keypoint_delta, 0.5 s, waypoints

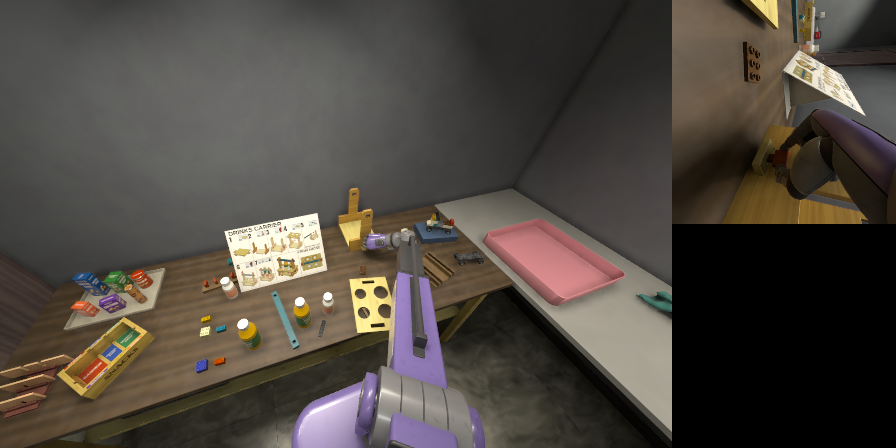R 157 847 779, -27 67 69, -95 -9 -29, 1, tips 10 34 119, 15 68 123, 7 33 70, -8 29 64, -17 31 57. Base. Camera 897, 0 67 74, 100 0 0

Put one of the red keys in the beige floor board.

R499507503505501499496501496t500497500i499503500m500500500r500500499l500500501 B500500500
